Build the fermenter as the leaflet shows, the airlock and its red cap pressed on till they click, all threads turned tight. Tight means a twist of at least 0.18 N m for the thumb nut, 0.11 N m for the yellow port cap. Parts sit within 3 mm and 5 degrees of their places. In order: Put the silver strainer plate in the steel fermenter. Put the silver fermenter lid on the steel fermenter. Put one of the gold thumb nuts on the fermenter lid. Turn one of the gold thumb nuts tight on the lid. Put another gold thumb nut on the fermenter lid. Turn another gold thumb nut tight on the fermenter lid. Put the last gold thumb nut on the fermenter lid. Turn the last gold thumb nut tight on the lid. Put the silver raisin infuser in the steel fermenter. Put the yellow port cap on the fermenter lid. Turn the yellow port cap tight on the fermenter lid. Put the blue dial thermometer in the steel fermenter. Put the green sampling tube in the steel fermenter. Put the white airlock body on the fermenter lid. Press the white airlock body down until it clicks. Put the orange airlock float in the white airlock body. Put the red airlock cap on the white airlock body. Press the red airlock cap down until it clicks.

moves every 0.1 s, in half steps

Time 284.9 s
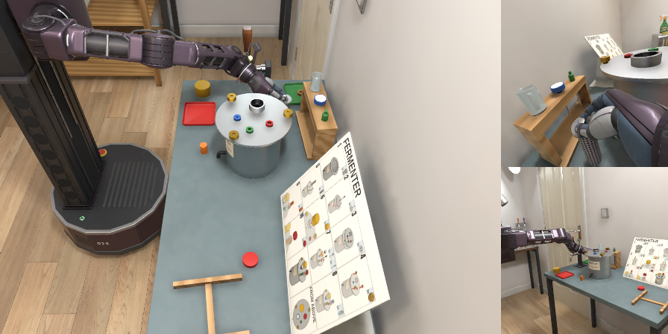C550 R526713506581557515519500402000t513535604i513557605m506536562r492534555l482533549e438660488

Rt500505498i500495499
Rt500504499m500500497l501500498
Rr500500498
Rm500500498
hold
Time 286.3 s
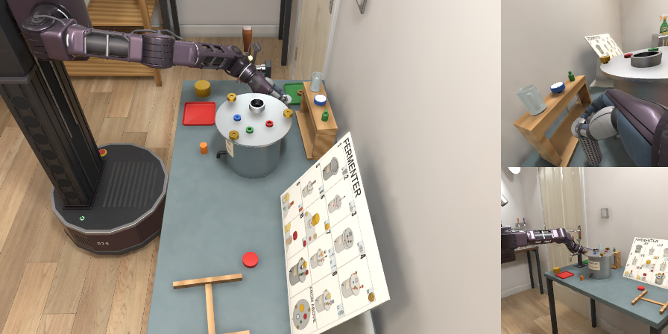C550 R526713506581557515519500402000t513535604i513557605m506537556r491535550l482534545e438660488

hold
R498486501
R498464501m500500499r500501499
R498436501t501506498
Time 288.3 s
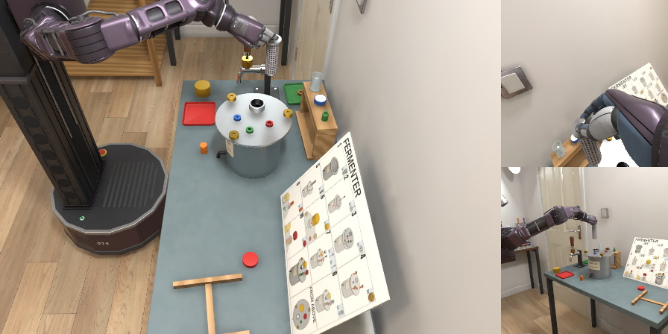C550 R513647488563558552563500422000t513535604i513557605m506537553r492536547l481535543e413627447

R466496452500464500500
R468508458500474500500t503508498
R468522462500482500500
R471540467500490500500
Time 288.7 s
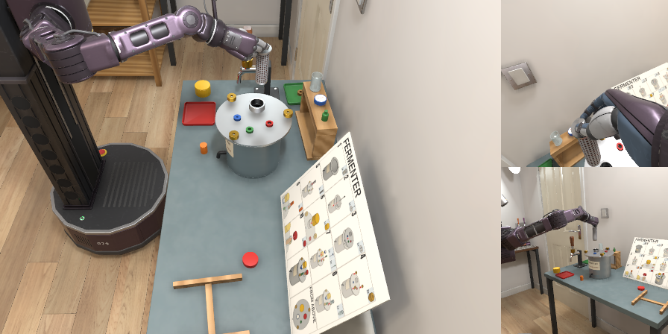C550 R505650478552557564577500437000t514535605i513557605m506537553r492536547l481535543e404632437

R478550477
R487552486
R494546496
R498530501e498508496
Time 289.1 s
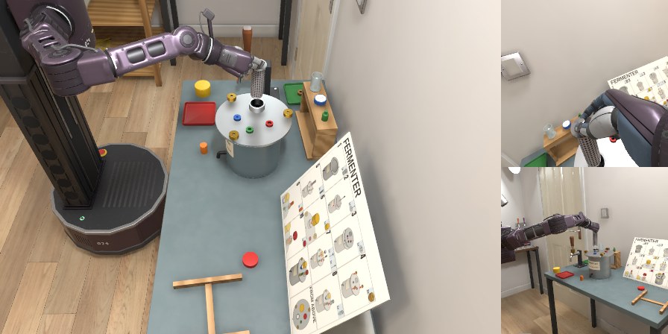C550 R503659475551557564578500437000t514535605i513557605m506537553r492536547l481535543e401637433

R499514503
hold
hold
hold
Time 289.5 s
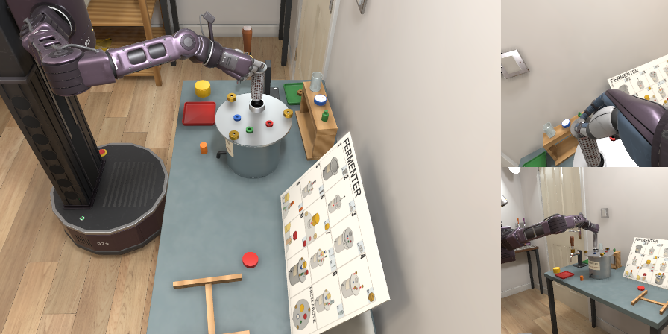C550 R503661475551557564578500437000t514535605i513557605m506537553r492536547l481535543e401637433

Rt500509497
hold
hold
R496500502499500498500
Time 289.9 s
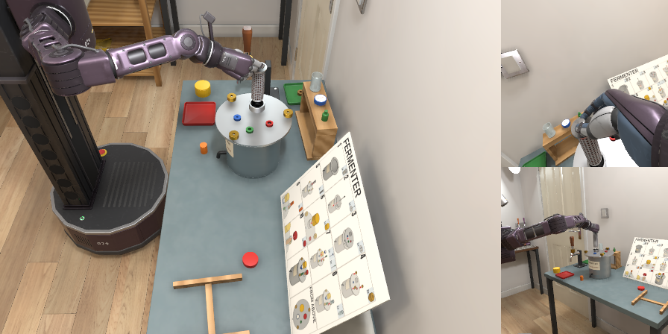C550 R503660475551557564578500437000t513535605i513557605m506537553r492536547l481535543e401637433

R495504503498500496500
R495508503496500495500
R496510502495500494500
R497510504495500494500
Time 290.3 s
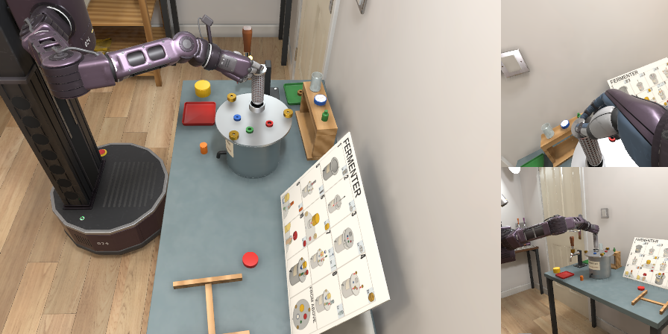C550 R503662475553557563578497437000t513535605i513557605m506537553r492536547l481535543e401638433

R497510504
R497510504
R496510502
R496510502
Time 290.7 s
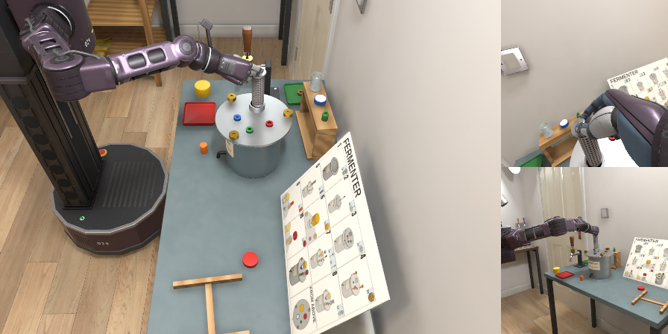C550 R503665475554557562578495437000t513535605i513557605m506537553r492536547l481535543e401640432

R498508501
R499498503
hold
hold
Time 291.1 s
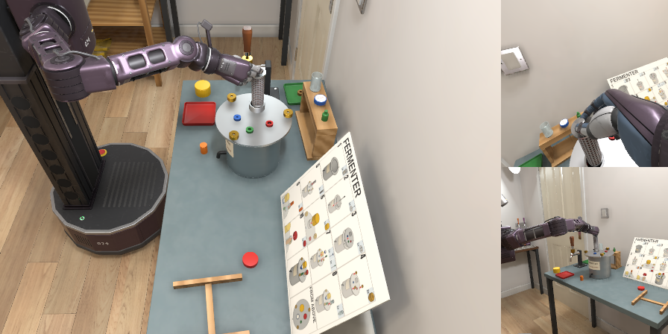C550 R503665475554557562578495437000t513535605i513557605m506537553r492536547l481535543e401640432

R498498501
hold
hold
R499494503
R499488503
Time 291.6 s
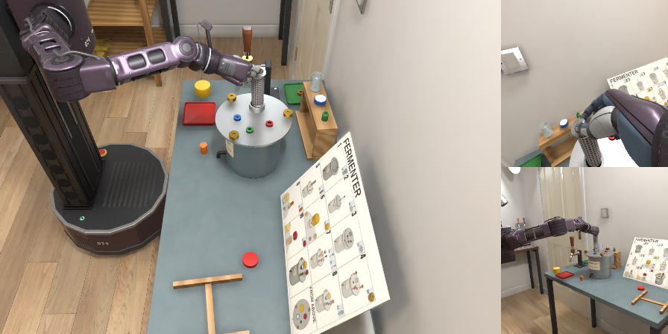C550 R503665475554557562578495437000t513535605i513557605m506537553r492536547l481535543e401640432

R499486503499500498500t502508497
R497488504
hold
hold
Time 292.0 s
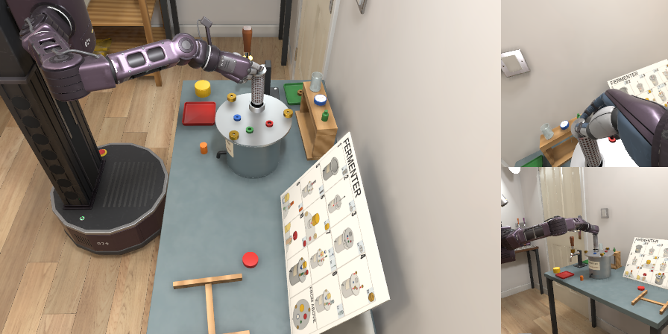C550 R503663475554557562578494437000t514535605i513557605m506537553r492536547l481535543e401640432

R498496501
hold
hold
hold
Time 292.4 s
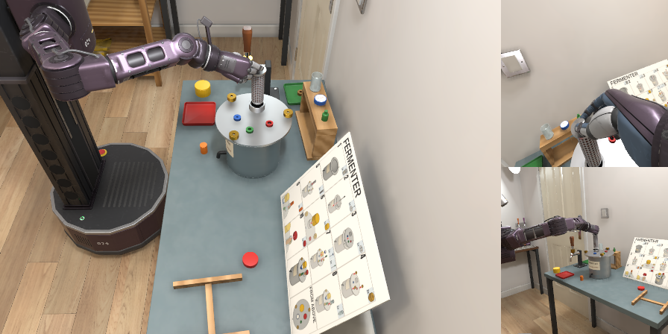C550 R503663475554557562578494437000t514535605i513557605m506537553r492536547l481535543e401639432

hold
R497500504
R497506504
R499510503
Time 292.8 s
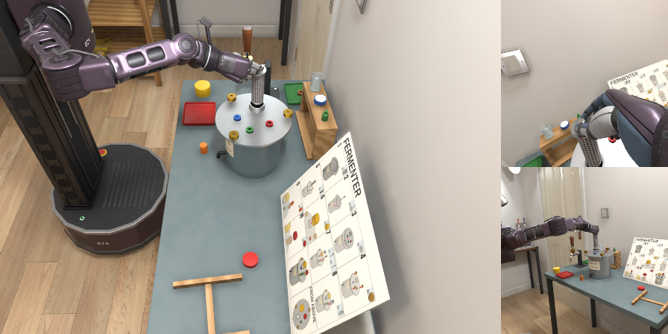C550 R503663475554557562578494437000t514535605i513557605m506537553r492536547l481535543e401640432

R499510503
R499508503
R497508504
R496510502
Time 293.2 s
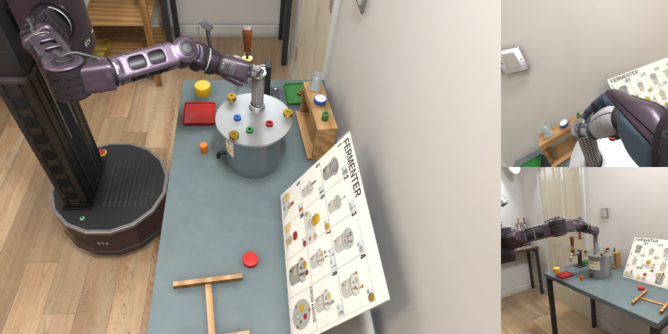C550 R503665475554557562578494437000t514535605i513557605m506537553r492536547l481535543e401641432

R498510501
R498506501
hold
hold
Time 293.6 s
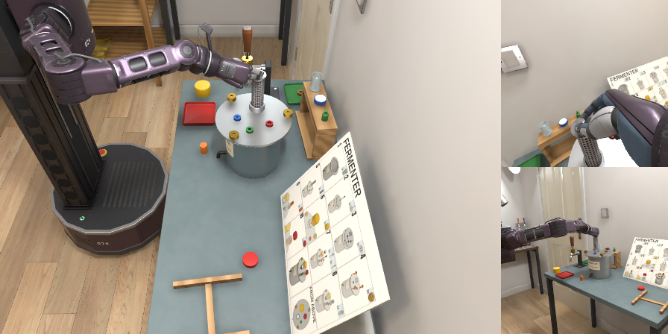C550 R503667475554557562578494437000t514535605i513557605m506537553r492536547l481535543e401642432

R497514504
R497532504
R498546501
R498550501
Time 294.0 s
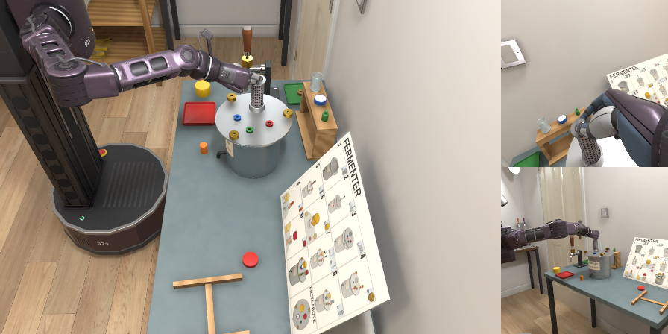C550 R503672475554557562578494437000t514535605i513557605m506537553r492536547l481535543e401644432

R498548501501500502500
R497546504
R499542503
R497538504
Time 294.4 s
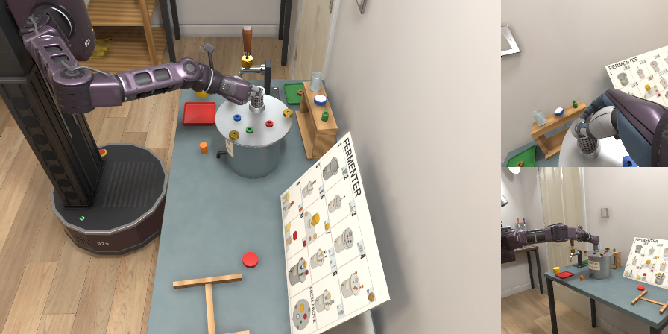C550 R503682475554557562578495437000t514535605i513557605m506537553r492536547l481535543e402649431

R496532502
R496528502
R498524501
R499520503
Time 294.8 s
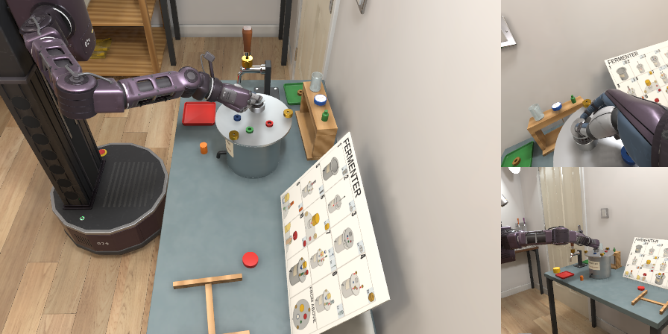C550 R503688475554557562578495437000t514535605i513557605m506537553r492536547l481535543e403653431

R499516503
R499510503
Re500500500
hold
